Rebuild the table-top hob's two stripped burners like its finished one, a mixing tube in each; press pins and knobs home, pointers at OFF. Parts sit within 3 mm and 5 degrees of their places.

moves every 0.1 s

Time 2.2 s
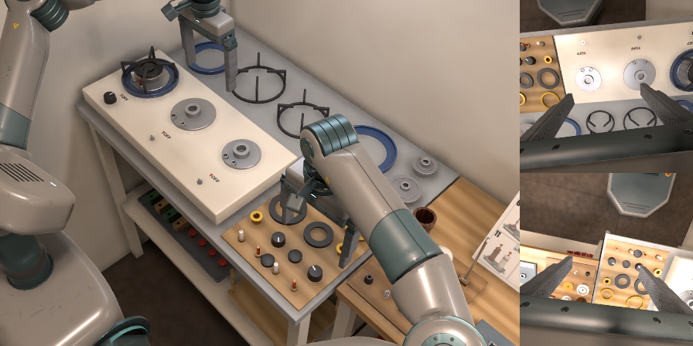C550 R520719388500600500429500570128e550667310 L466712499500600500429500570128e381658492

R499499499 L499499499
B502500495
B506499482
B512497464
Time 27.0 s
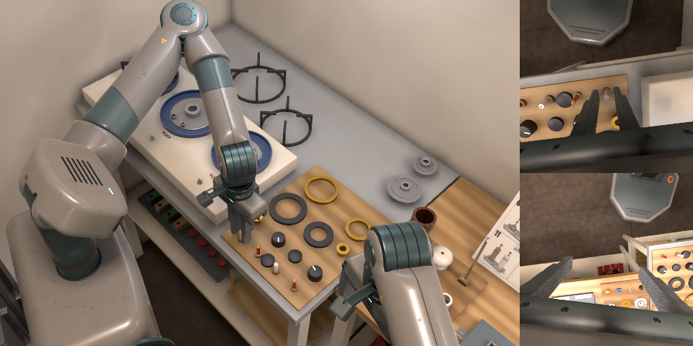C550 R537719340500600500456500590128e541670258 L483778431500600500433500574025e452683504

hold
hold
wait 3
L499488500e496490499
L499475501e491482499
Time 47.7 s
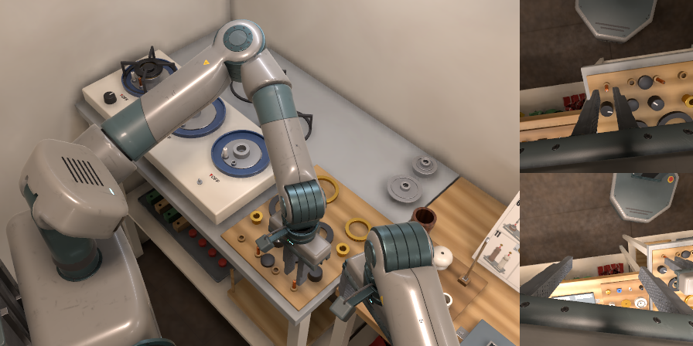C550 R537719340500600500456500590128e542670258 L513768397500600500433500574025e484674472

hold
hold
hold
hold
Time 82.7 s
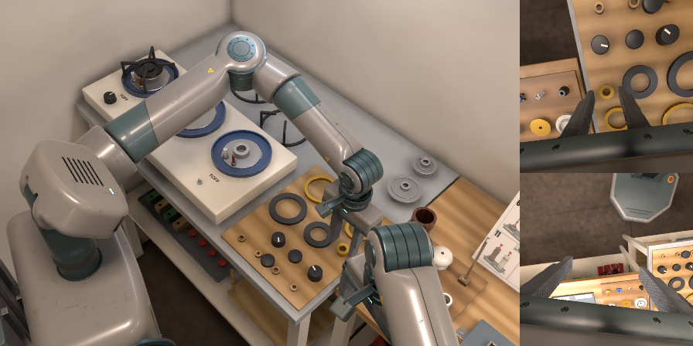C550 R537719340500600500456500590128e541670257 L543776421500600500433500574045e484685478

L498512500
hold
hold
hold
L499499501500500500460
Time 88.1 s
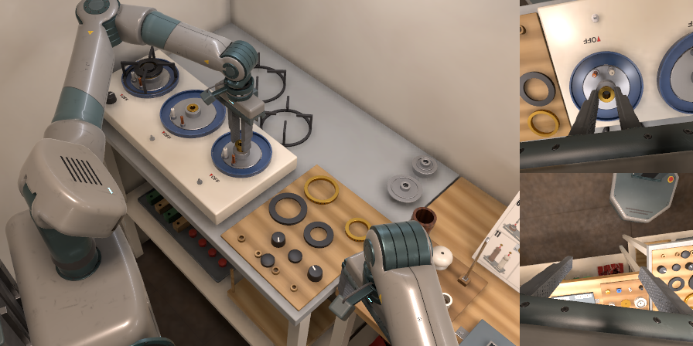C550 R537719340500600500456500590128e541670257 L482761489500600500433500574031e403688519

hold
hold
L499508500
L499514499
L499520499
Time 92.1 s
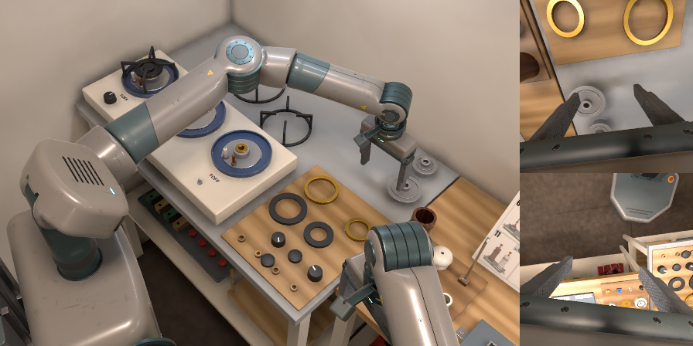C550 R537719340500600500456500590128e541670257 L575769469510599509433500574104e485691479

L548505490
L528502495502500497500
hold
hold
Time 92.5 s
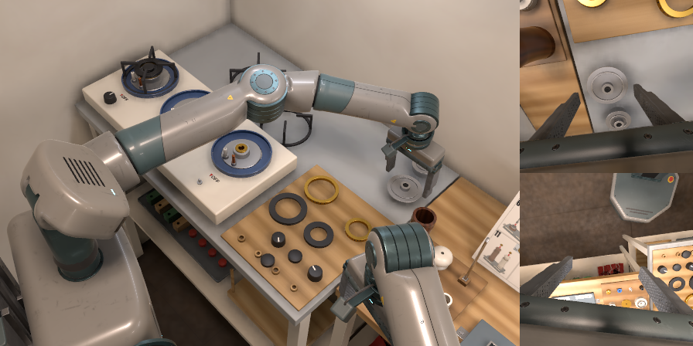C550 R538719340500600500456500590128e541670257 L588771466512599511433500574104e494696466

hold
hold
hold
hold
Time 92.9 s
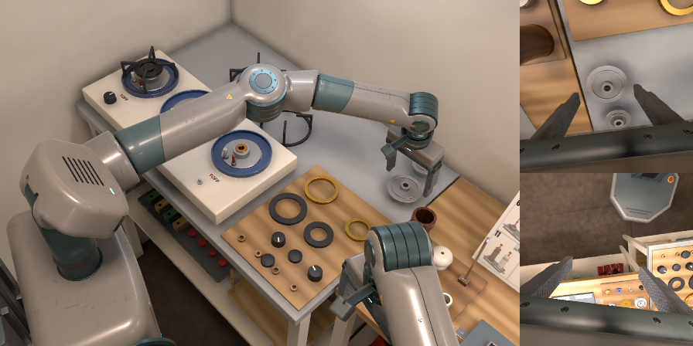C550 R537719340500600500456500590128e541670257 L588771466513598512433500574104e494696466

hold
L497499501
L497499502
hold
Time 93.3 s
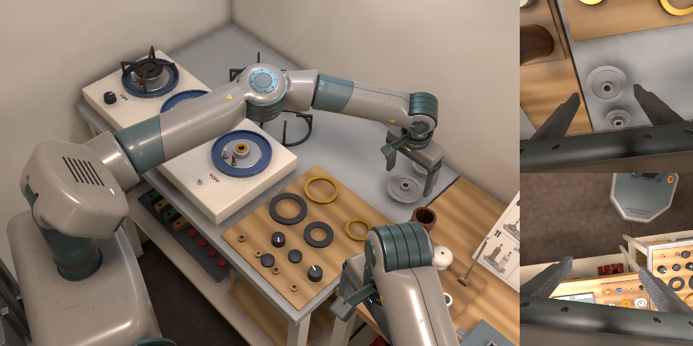C550 R537719340500600500456500590128e541670257 L588771466513598512433500574104e494696466

hold
hold
L497510500
L497520500
L497528501
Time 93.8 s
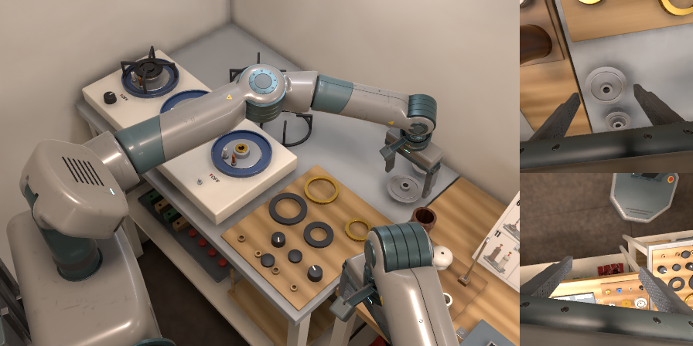C550 R537719340500600500456500590128e541670257 L588773467513598512433500574104e494698467

L498526501
L498517500
L498508500500500500500
hold
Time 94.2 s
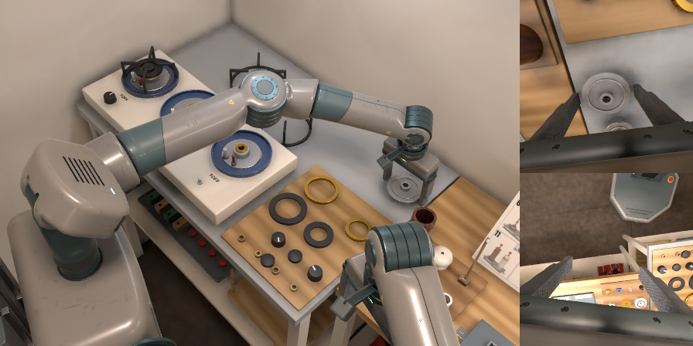C550 R537719340500600500456500590128e541670257 L587781467513598512433500574104e494702467

hold
hold
L498499500500500500460
L498499500500500500460
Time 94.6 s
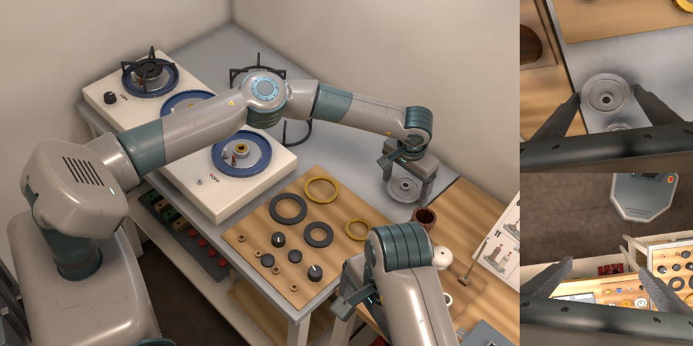C550 R537719340500600500456500590128e541670257 L587781467513598512433500574089e494702467

L498498500500500500460
L498498500500500500490
L498498500500500500490
L499498500500500500490
hold
L498499500
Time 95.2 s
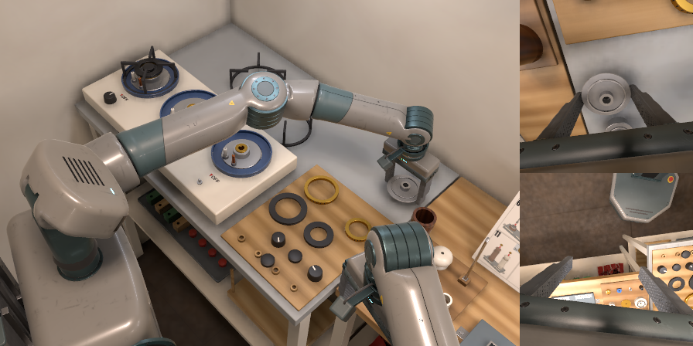C550 R537719340500600500456500590128e541670257 L587781467512599512433500574089e494702466

hold
hold
hold
hold
L498485501
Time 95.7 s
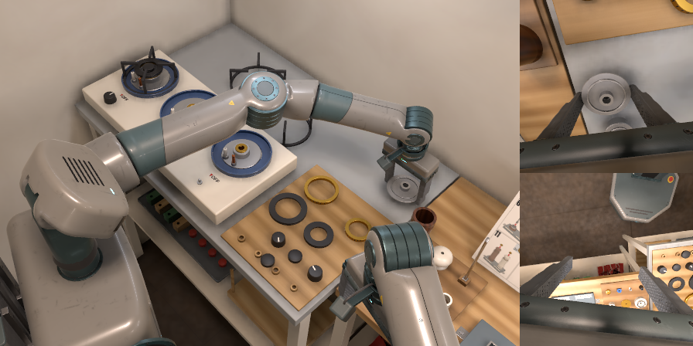C550 R537719340500600500456500590128e541670257 L587781467512599512433500574089e494702466

L494472502
L478466509e483474522
L459471517e468470541
L442478526
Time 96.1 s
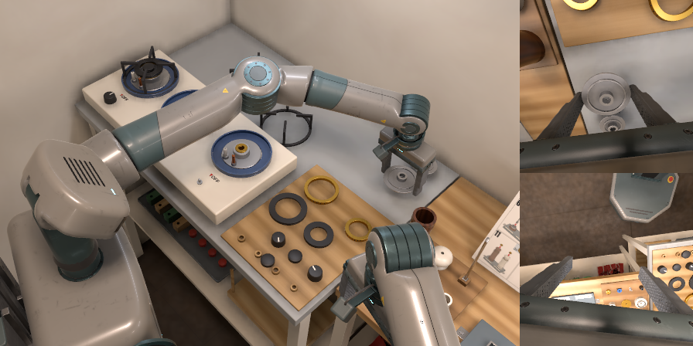C550 R538719340500600500456500590128e541670257 L582772469513598513433499574089e489694474

L431483530
L425486532
L423487532
L423487532
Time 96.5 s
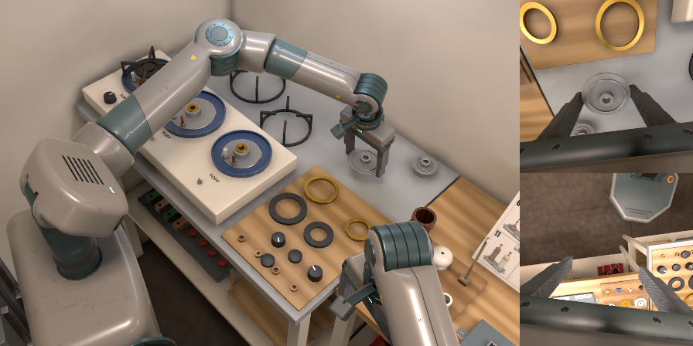C550 R537719340500600500456500590128e541670257 L558767480514598512433500574089e468686494

L423487532e432489542
L423487532e431491537
L423487532e429494533
L423487532e428498529
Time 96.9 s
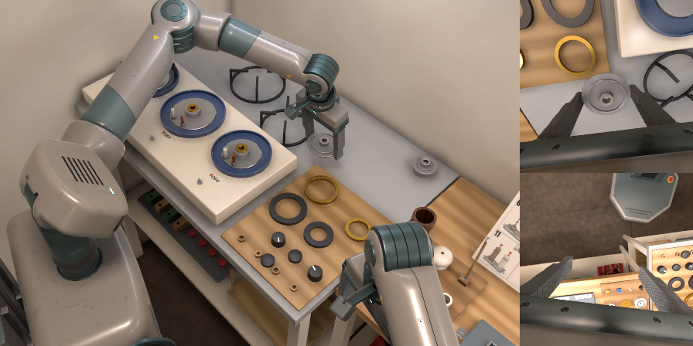C550 R537719340500600500456500590128e541670257 L533763491514598512433500574089e443682508

L423488532e424503526
L423488532e424506521
L424487532e422510517
L424487532e423513512
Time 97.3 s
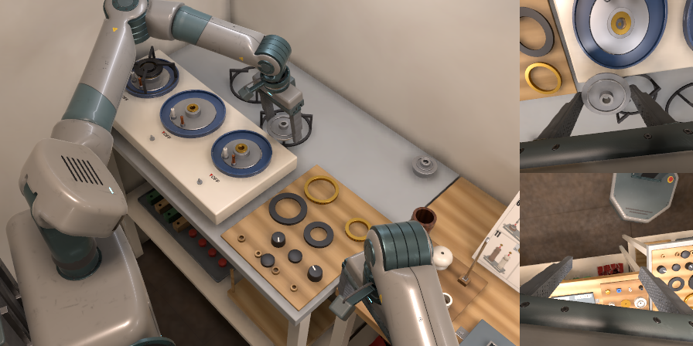C550 R537719340500600500456500590128e541670257 L507758502513598512433500574089e416683517

L424487532e421518508
L424488532e423522503
L423487532
L424487532
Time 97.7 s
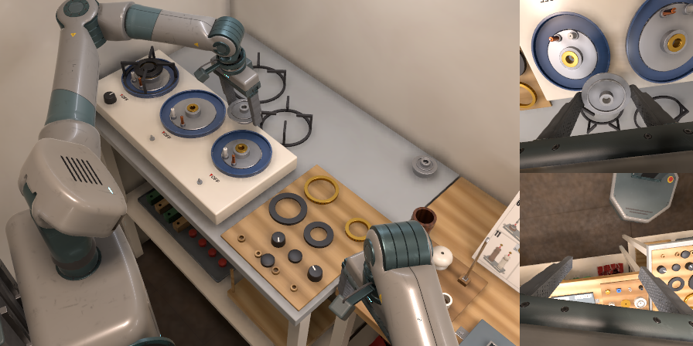C550 R537719340500600500456500590128e541670257 L481754513513598512433500574089e388691518

L424487532
L427492531
L430498529
L446509521
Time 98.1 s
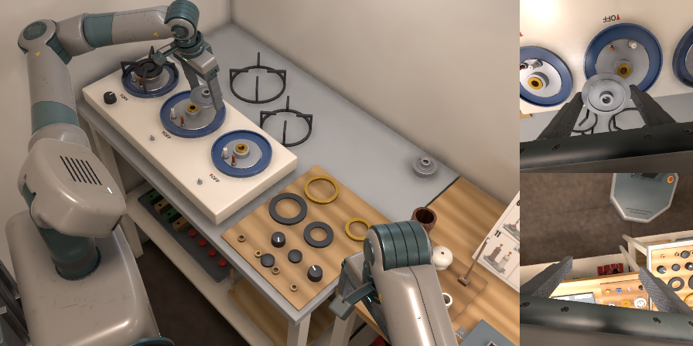C550 R537719340500600500456500590128e541670257 L457751524514598511433501574089e365704514

L465520513
L483521505
L494513502
hold
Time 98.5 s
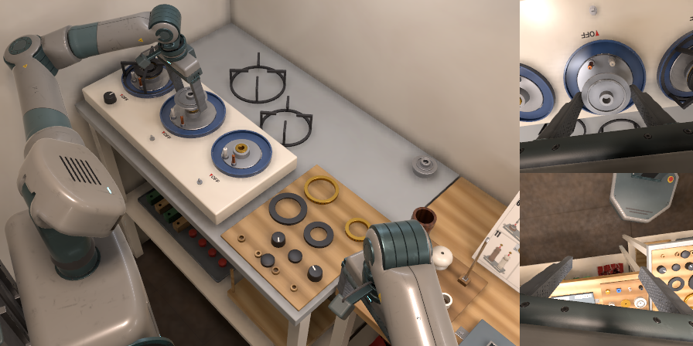C550 R537719340500600500456500590128e541670258 L448758528513599512433500574089e357711511

hold
hold
hold
hold
L500499497
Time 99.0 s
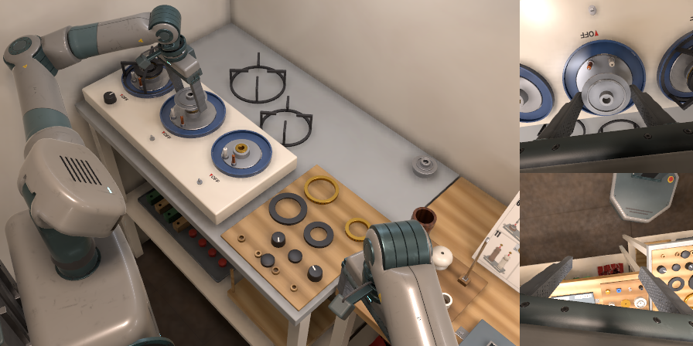C550 R537719340500600500456500590128e541670258 L448758528512599512433500574089e357711511

hold
L500498497
hold
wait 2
L500501499
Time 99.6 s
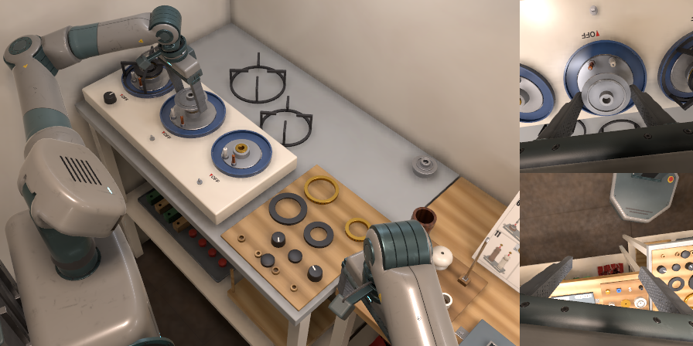C550 R537719340500600500456500590128e541670258 L448758528512599512433500574089e357711511

L500504499
L500505499
L499504499
L499503499
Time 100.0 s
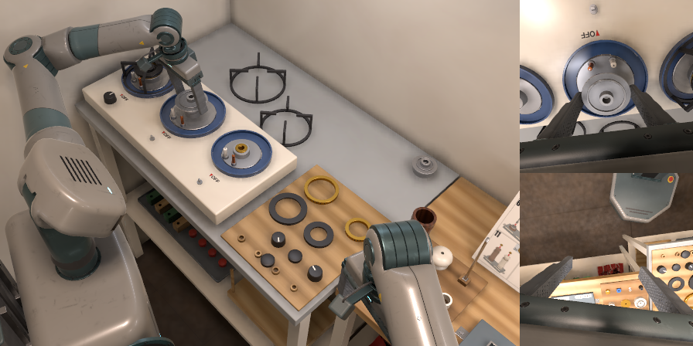C550 R537719340500600500456500590128e541670258 L448760528512599512433500574089e357711511

L499503499
L500503499
L500502499
hold
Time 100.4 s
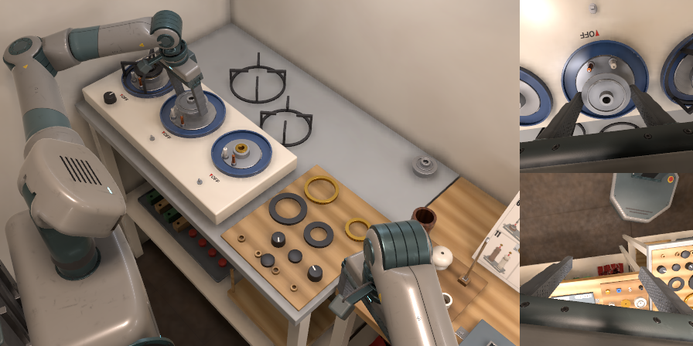C550 R537719340500600500456500590128e541670258 L448761528513599512433500574089e357711511

hold
hold
L499503499
L499507499
L499511499
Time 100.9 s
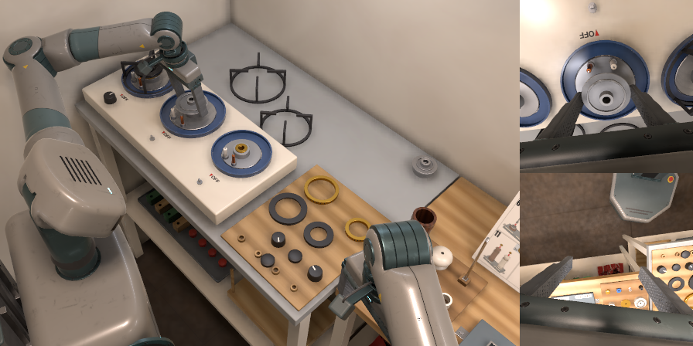C550 R537719340500600500456500590128e541670258 L448763528512599512433500574089e357712511

L500510498
L500507498
hold
hold
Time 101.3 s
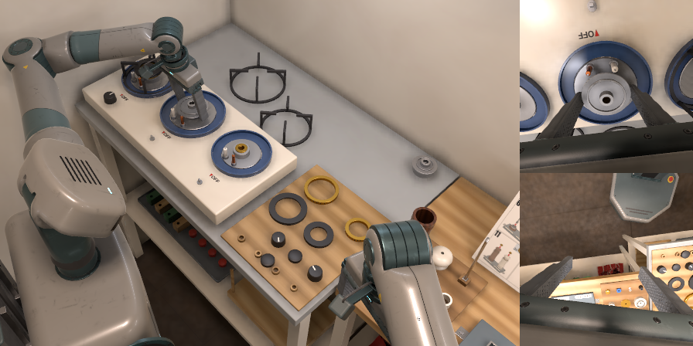C550 R537719340500600500456500590128e541670258 L448766528513599512433500574089e356712511

hold
L499500499500500500512
hold
hold
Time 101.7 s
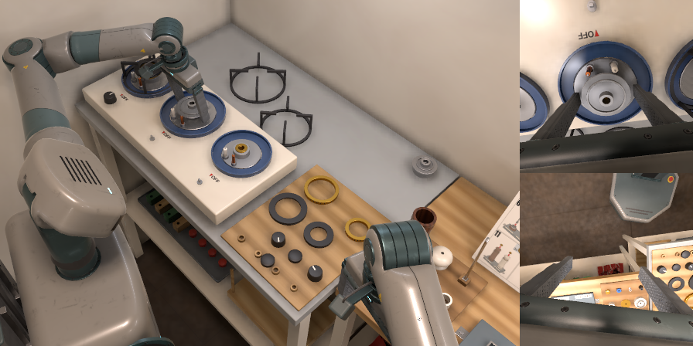C550 R537719340500600500456500590128e541670258 L448766528512599512433500574101e356712511

L500499499
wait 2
L500487499
L501474499
L508457497500500499500
L519451493501501499500
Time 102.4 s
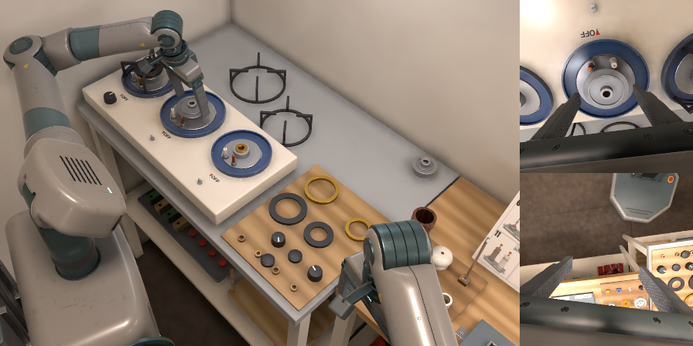C550 R537719340500600500456500590128e541670258 L449759528513598512433500574101e358710512

L540464488502501498500
L559485483503502497500e549464515
L572502480503502496500e556460514
L577508480503503496479e562462512
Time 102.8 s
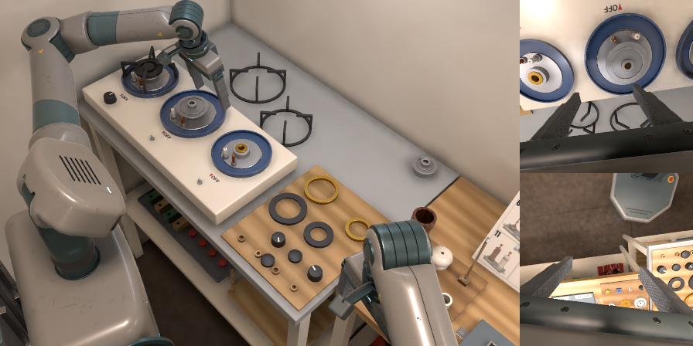C550 R537719340500600500456500590128e541670258 L467751523516598514434500575101e372699516

L577509479503503495500e565468509
L577510478503503495500e568473506
L577510478503503495500e571476502
L578510479503503495500e573479498
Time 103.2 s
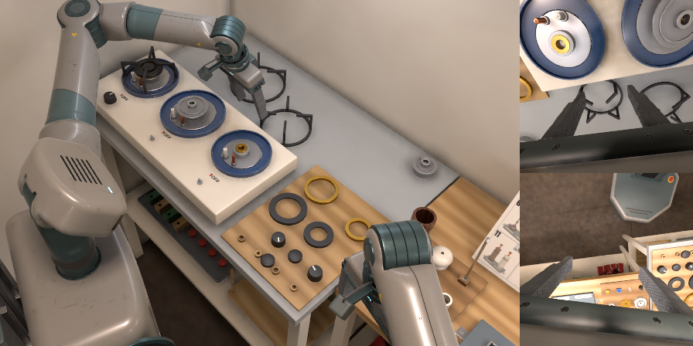C550 R537719340500600500456500590128e541670258 L493755516520596517437500577080e395689519

L578510479503502495500
L578510479503502495500
L578511479503503495500
L578511479503503495500
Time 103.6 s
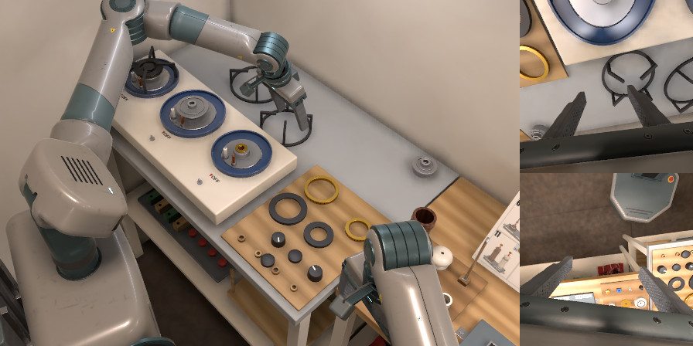C550 R537719340500600500456500590128e541670258 L520759509525595519439500579080e421684516

L578510479503503494500
L578510479504503494500e571502476
L577510479504503495500
L577510479504503495500
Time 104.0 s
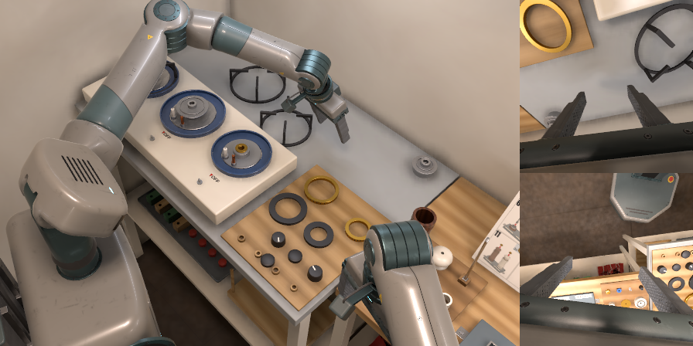C550 R537719340500600500456500590128e541670257 L547763502530593522442500581080e445684508

L577510479503502495500
L578510480503502495500
L578510480503502494500
L577510480504503494500
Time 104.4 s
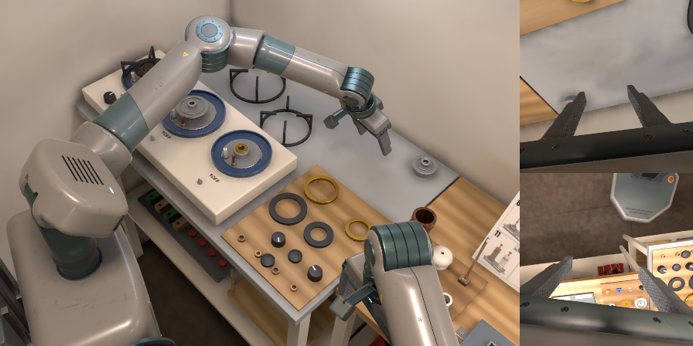C550 R537719340500600500456500590128e541670257 L574766495535591524444500583080e468689495

L575509481504503494500
L571509482504503495500
L560507485503502496500
L545505489503501497500
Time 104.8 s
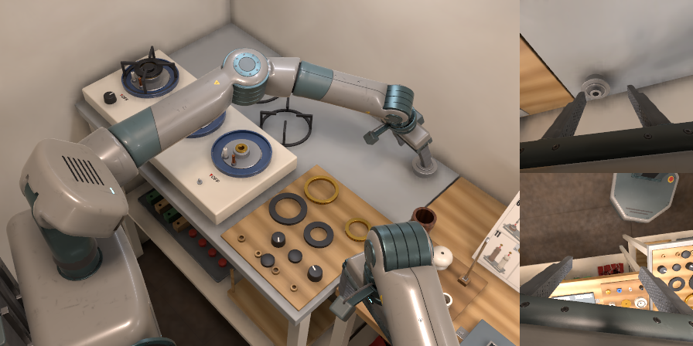C550 R537719340500600500456500590128e541670257 L599770488540588525446500584080e487698477

L525502495502501497500
L511500499
hold
hold
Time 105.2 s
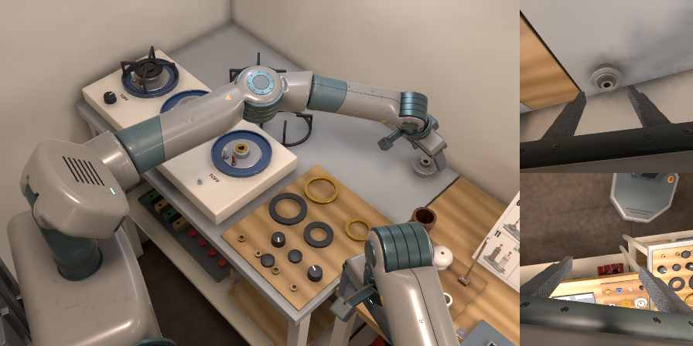C550 R537719340500600500456500590128e541670257 L606771486542587526447500585080e492701470

L498499501
hold
hold
hold
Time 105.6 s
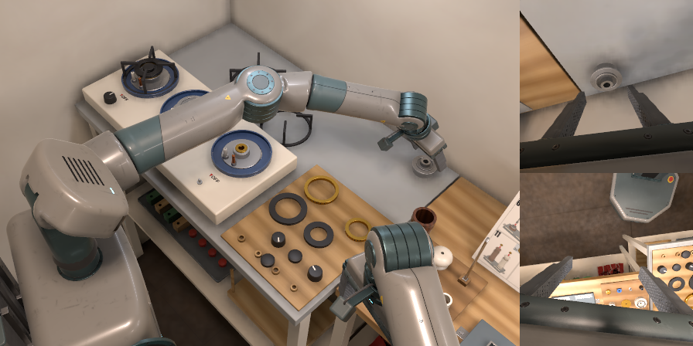C550 R537719340500600500456500590128e541670257 L606771487542587527447500585080e492701470

hold
hold
hold
L497499501
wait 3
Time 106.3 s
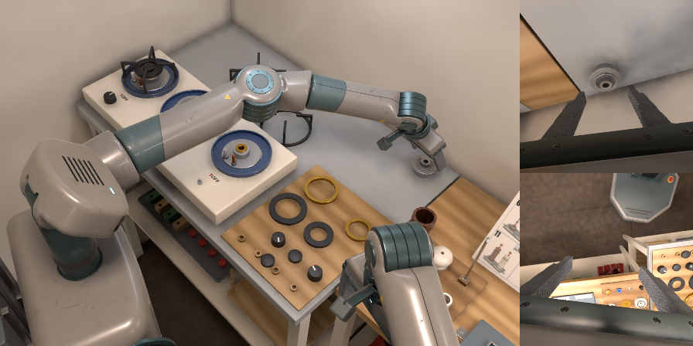C550 R537719340500600500456500590128e541670257 L605771487542587527447500585080e492701471

hold
L497509500
L496520500
L496527500
L498525500
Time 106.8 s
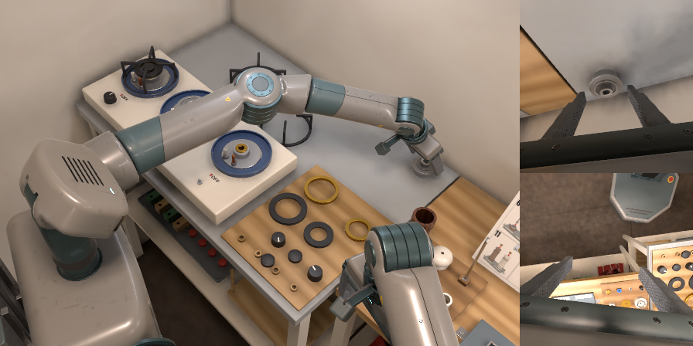C550 R537719340500600500456500590128e541670257 L605776487542587527447500585080e492704471

L498516500
L498508500
hold
hold
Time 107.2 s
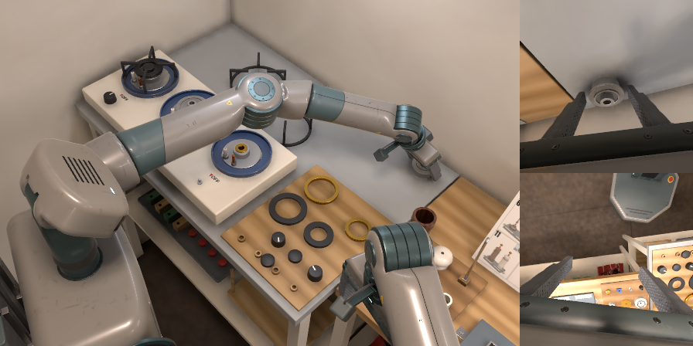C550 R537719340500600500456500590128e541670257 L605781487542587527447500585080e492707471

L498499500500500500460
L498499500500500500460
L498499500500500500460
L498499500500500500490
L498499500500500500490
L498499500500500500490
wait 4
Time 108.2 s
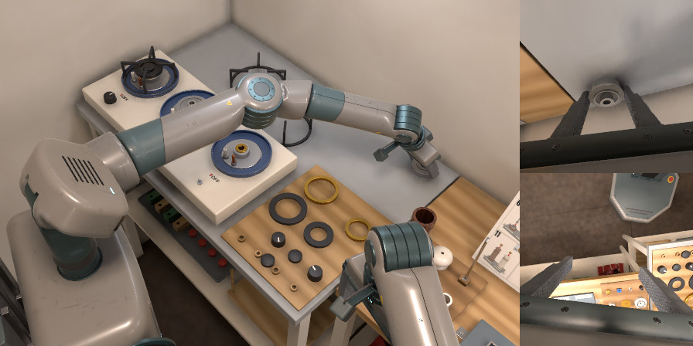C550 R537719340500600500456500590128e541670257 L605781487542587527447500585064e492707471

L492488500500499500500
L484477501500497500500
L468473502500495500500e478470526
L451478502499492500500
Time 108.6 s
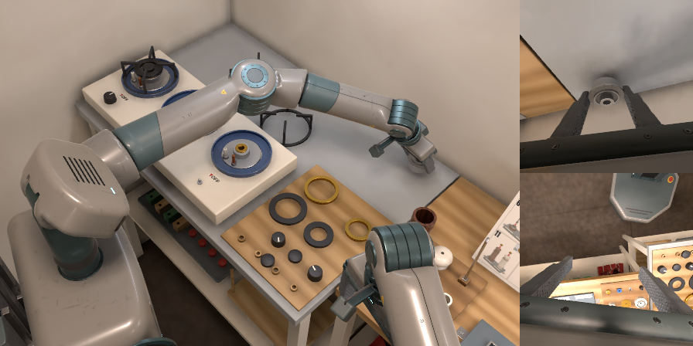C550 R538719340500600500456500590128e541670257 L599775487541586529444499583064e488701476

L436483502499490500500
L425484503499488500500
L417484503500487501500
L414483502499486501500
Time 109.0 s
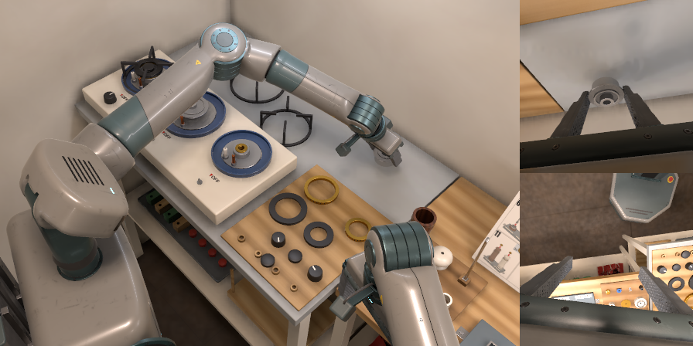C550 R537719340500600500456500590128e541670257 L574769488538586534433500574064e473689491

L413483502499486501500e452474531
L413483502499485501500
L412483503500485501500
L412483502500485501500
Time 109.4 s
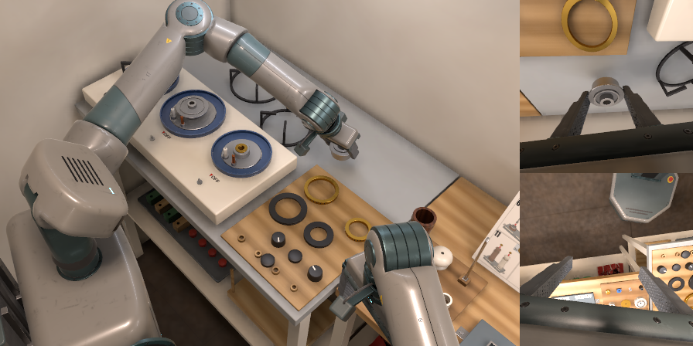C550 R537719340500600500456500590128e541670257 L544764489532586539421501562064e455680502

L413483502500486501500e450485521
L413483502500486501500e450487518
L413483502500486502500e449489517
L413483502500485501500e448493515
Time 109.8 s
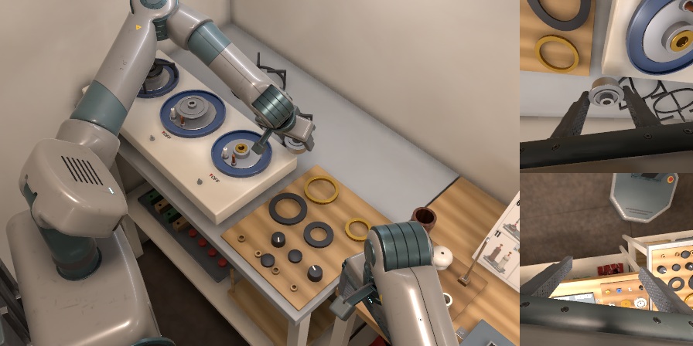C550 R537719340500600500456500590128e541670257 L515758489525586544413501549064e436675509

L414483502500485501500e446496514
L415485502500485501500e445499513
L425492501500487501500e453503510
L445506501500491501500e470508507
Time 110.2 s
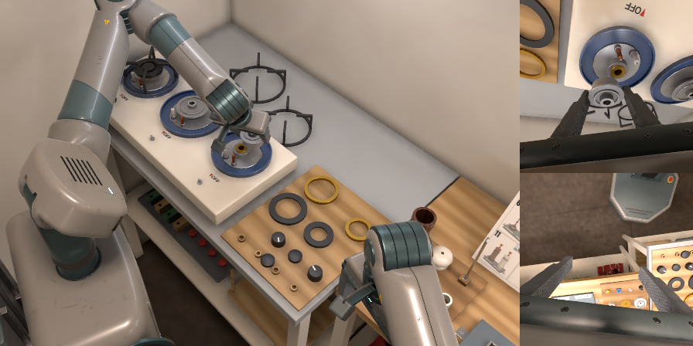C550 R537719340500600500456500590128e541670257 L488754490518586547406501534064e417675514

L468514500500494501500
L486512500
hold
hold
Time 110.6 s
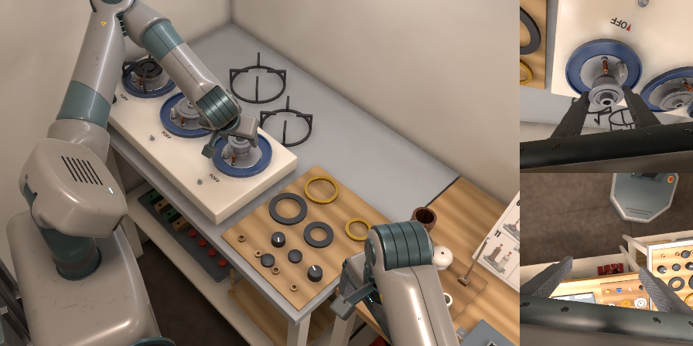C550 R537719340500600500456500590128e541670257 L483758490515586548405500530064e414677515

hold
hold
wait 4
L500499499
hold
